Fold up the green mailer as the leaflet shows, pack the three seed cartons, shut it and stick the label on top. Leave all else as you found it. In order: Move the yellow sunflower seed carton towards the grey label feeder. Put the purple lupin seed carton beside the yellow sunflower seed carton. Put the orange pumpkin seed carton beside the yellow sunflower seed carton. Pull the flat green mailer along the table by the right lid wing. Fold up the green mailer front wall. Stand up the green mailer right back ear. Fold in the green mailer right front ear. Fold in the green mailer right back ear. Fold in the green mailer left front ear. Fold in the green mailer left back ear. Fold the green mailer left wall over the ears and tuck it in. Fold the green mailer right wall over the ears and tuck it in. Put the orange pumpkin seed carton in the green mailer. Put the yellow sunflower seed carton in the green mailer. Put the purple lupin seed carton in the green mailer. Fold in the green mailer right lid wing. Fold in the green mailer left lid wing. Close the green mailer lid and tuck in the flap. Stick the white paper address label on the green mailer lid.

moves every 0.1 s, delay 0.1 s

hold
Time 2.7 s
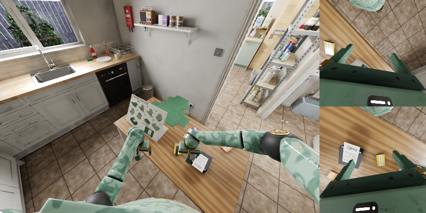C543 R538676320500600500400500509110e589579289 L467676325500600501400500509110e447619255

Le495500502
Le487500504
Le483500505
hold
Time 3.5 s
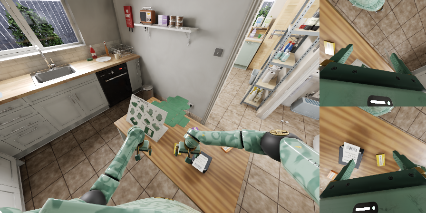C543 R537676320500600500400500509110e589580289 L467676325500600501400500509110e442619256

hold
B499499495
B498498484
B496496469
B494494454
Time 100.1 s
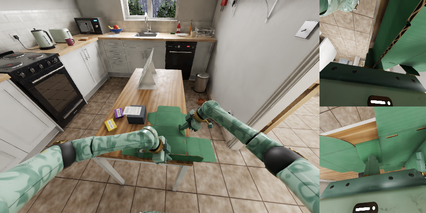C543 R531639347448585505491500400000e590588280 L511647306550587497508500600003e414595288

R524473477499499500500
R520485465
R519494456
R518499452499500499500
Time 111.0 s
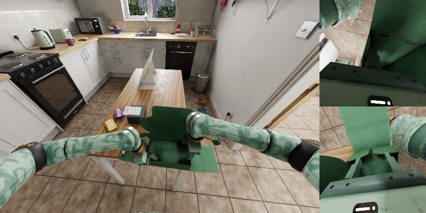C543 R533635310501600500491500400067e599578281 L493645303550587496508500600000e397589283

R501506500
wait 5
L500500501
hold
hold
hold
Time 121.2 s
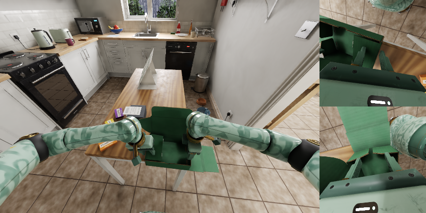C543 R533635310501600500491500400067e599578281 L485637307523597503403522509040e404585291

L502515500502500516500
L501517501501500512500
L501522504500500507500
L502524507
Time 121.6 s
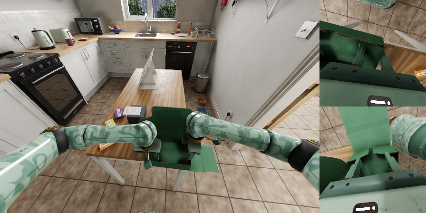C543 R533635310500600500491500400067e599578281 L486642307502600505400502509041e412585296

L502522508
L501519508
L501515505
L501511502
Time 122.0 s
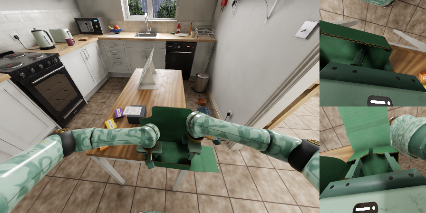C543 R533635310501600500491500400067e599578281 L486651310500600505400500509041e415589294

hold
hold
L498502503
L495499505500501501490
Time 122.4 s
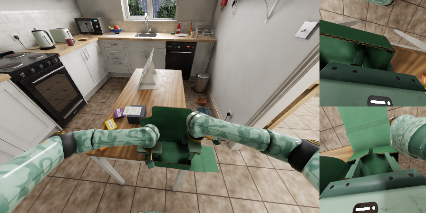C543 R533635311501600500491500400067e599578281 L486651311501600505400500510041e415589294

L492498506501501501490
L491499503500501500464
L492500502
L493501501
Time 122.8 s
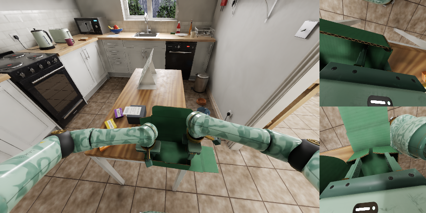C543 R533635310500600500491500400067e599578281 L484650312501600505401501511028e413588294

hold
hold
hold
hold
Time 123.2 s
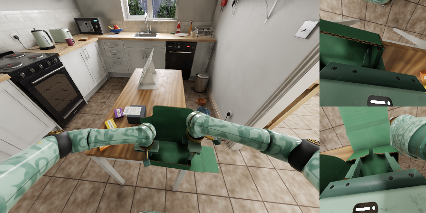C543 R533635310500600500491500400067e599578281 L482651312501600505401500511009e412588294

L500503500500499500506
L500506500
L500507500
L499509500
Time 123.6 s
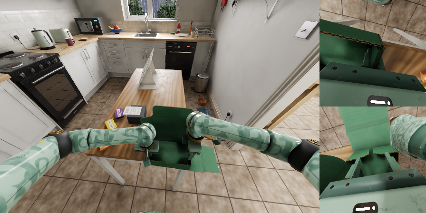C543 R533635311501600500491500400067e599578281 L483651312501600505401500511009e412588294

L499510500
L499511500500499501510
L499510500
L503509499
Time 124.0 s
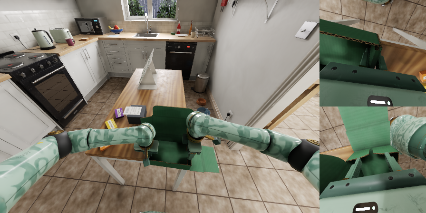C543 R533635311501600500491500400067e599578281 L482651313500600505401500511017e412588294

L503507499
L503504500500500500505
L503500500
L505494499
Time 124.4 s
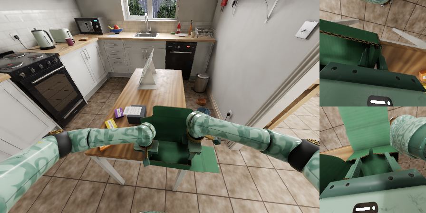C543 R533635311501600500491500400067e599578281 L482651312500600504401499511021e412588294

L503477500501499499500
L501461500
L500454501
L501456501
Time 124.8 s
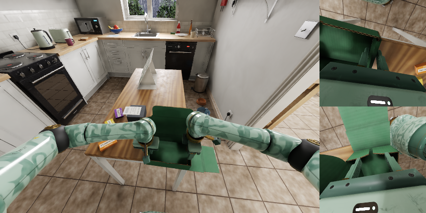C543 R533635310500600500491500400067e599578281 L483640312501600505401500511022e411583296

L505471500
R501504499 L510487499
R501494499 L512500499
R501483499500501501496 L511507499
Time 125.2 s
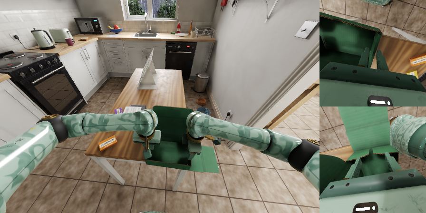C543 R533634310501600500491500400068e599577280 L485630312501600505401500511022e412576301

R505484497499505503500 L506511498
R511493494498510505496 L502513498
R516500492496514507500 L500513499
R519500491495516508496e524503477 L500514500
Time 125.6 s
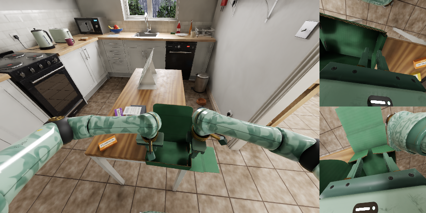C543 R536630308495600498482497402059e603575279 L488634312501600505401500511023e415578301

R520500491495517508500 L499513500
R520501491495517509496
R520501492495517509500
R520500492495517508496
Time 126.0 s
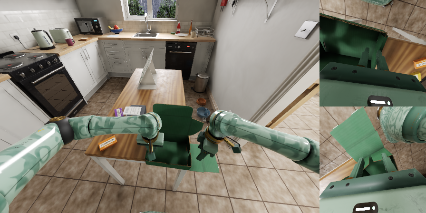C543 R544630305481598494460486410051e613575269 L487634312500600505401499511022e416578301

R520500492495517508500
R519500492495517508496
R519501493495517509500 L499511500
R518503493495517509496
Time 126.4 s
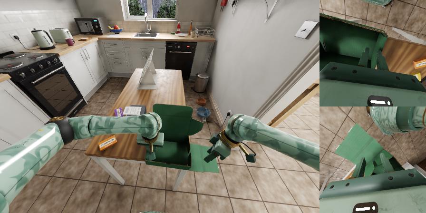C543 R554630301466594493439473426043e624572254 L487634312499600505401499511023e416578301

R517508494495517508500
R516512495495517508496
R515515495495517508500
R515515494496516508496
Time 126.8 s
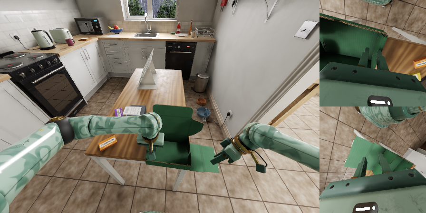C543 R561634298454589496427460445035e629569244 L487634312499600506401499511022e416578301

R516515494495517509500
R515514495495517509496
R515514496495517508500
R516514496496517508496
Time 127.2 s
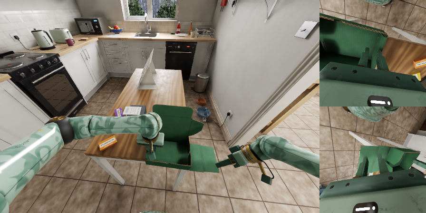C543 R567640295443582503422447468027e631567236 L487634312499600506401499511022e416578301

R516514495496517508500
R516514495495517508496
R516514496495517508500
R515514496495517508496
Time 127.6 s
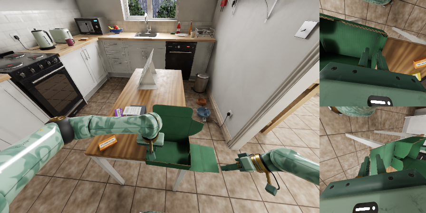C543 R573645294436576512423437488019e633565231 L487634312499600506401499511022e416578301

R514512496496515508500
R512510497497512506496
R507506499498507503500
R502502501499502501497
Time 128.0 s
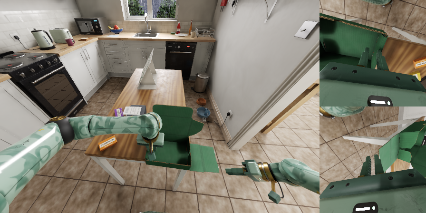C543 R579650292432570521429430507011e633565227 L487634312499600506401499511022e416578302

R500500501500500500500
R499500501500500500497
hold
hold
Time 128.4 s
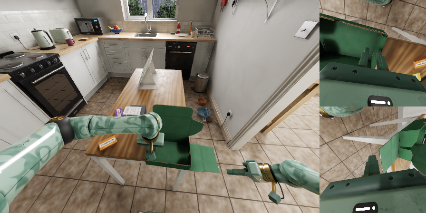C543 R579650292432570522430429508000e633565227 L487634312499600506401499511022e416578301

hold
R499501502
hold
R499501502
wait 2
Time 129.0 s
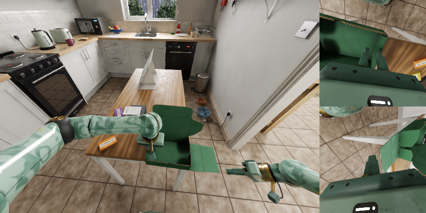C543 R579651292432570522430429508000e633565227 L487634312499600506401499511022e416578301

hold
R498513501
R495525501500501500500
R487523502
R479511503
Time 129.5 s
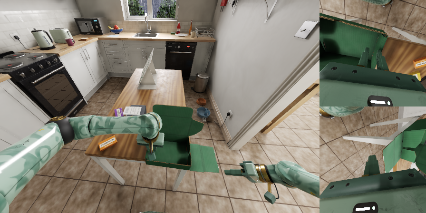C543 R578656292432570522430429508000e631570228 L487634312499600506401499511022e416578301

R473503504
R474499504
R483492503
R492484503500500501500
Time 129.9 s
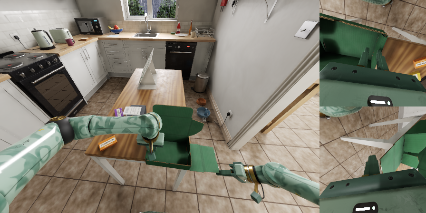C543 R568658293432570522430429508000e630574230 L487634312499600506401499511022e416578301

R496477504500500503500
R495473506500500503500
R494469508499499503500
R492467509498498503500
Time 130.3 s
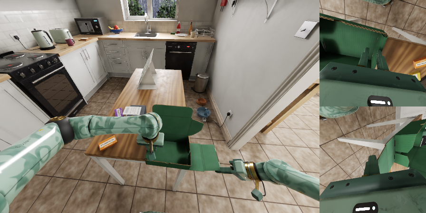C543 R566650294430568522432427508000e631570230 L487634312499600506401499510023e416578302

R488467510498498501500
R484469509498498498540
R481473508497498495500
R478476508497498493500
